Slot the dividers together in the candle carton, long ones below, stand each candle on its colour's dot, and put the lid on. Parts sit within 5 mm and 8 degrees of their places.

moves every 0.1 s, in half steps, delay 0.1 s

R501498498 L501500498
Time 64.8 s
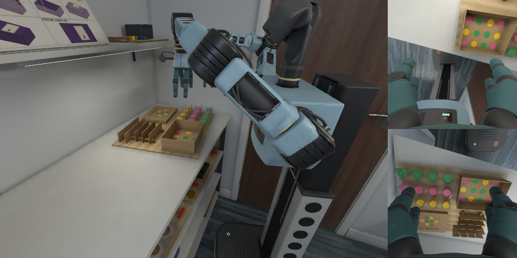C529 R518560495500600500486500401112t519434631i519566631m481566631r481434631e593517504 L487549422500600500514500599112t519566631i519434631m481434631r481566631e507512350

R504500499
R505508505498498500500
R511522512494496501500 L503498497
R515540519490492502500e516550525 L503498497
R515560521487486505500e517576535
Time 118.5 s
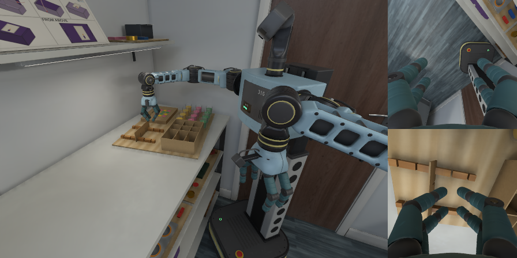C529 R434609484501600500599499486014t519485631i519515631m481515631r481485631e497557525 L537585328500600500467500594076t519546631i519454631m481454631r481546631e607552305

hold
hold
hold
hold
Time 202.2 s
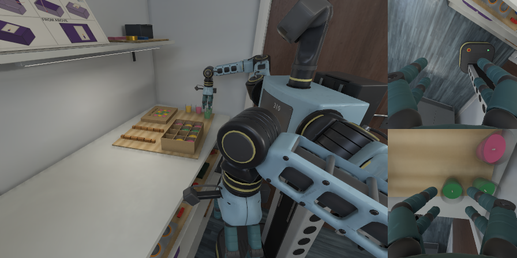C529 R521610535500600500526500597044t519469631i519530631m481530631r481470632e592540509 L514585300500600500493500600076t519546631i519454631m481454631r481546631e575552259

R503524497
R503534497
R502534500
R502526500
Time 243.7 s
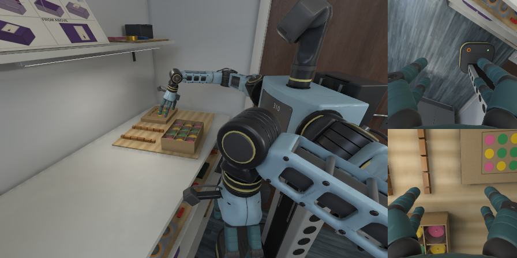C529 R456606508469595509530500595099t519442631i519558631m481558631r481442631e549559511 L514585300500600500493500600076t519546631i519454631m481454631r481546631e575552259

R480498602507502521500
R481496599509502520500
R481496599509502520500
R481496599509502520500
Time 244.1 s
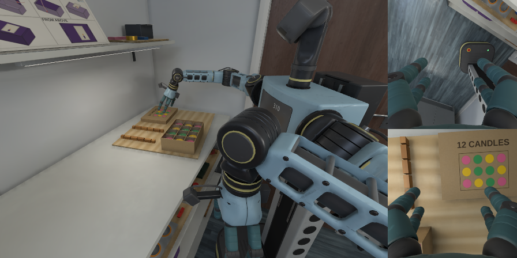C529 R452606524459590513531500595099t519442631i519558631m481558631r481442631e551558512 L514585300500600500493500600076t519546631i519454631m481454631r481546631e575552259

R479498598507504521500
R482498593507504519500
R482498587506504517500
R486498576506502515500
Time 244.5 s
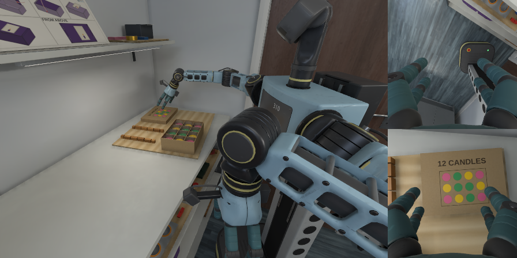C529 R448605539451585517532500595099t519442631i519558631m481558631r481442631e550559512 L514585300500600500493500600076t519546631i519454631m481454631r481546631e575552259

R487498563505502513500
R490498550505502511500
R493498539504502509500
R496498524
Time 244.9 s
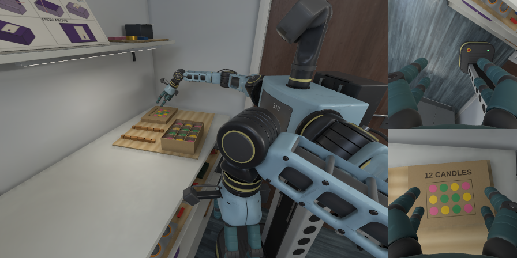C529 R446605548446582519533500594099t519442631i519558631m481558631r481442631e548560511 L514585300500600500493500600076t519546631i519454631m481454631r481546631e575552259

R499498513501500504500
hold
hold
hold
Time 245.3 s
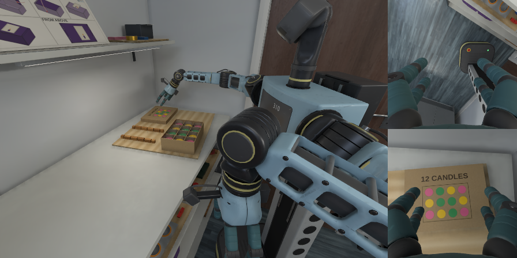C529 R445605550444581519533500594099t519442631i519558631m481558631r481442631e547561511 L514585300500600500493500600076t519546631i519454631m481454631r481546631e575552259

hold
hold
hold
R501496498
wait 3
B501499501
R503498497 B507493505
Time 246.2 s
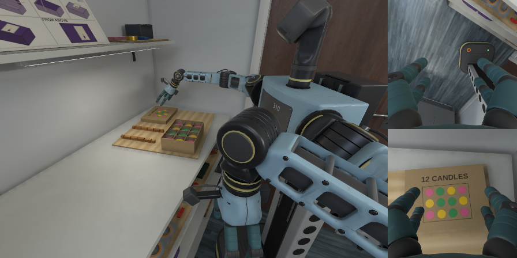C529 R445605550444581519533500594099t519442631i519558631m481558631r481442631e547561511 L514585300500600500493500600076t519546631i519454631m481454631r481546631e575552259

B518483511
B529472518
B536466522
B535467521
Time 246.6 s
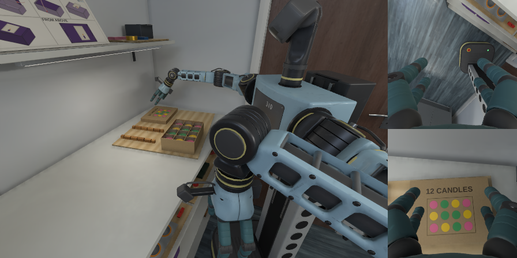C529 R428604551443581517529500596099t519442631i519558631m481558631r481442631e531561517 L508585305500600500489500599076t519546631i519454631m481454631r481546631e570552268

B527474516
B513487508
hold
hold
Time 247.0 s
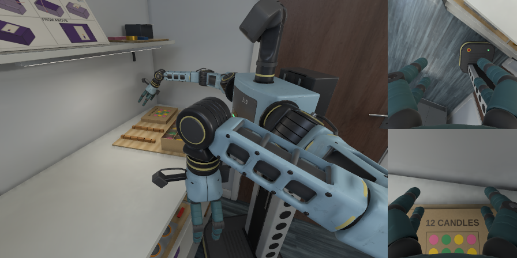C529 R414606554444581515526500597099t519442631i519558631m481558631r481442631e521560523 L501585310501600500486500599076t519546631i519454631m481454631r481546631e567552273

hold
hold
hold
hold
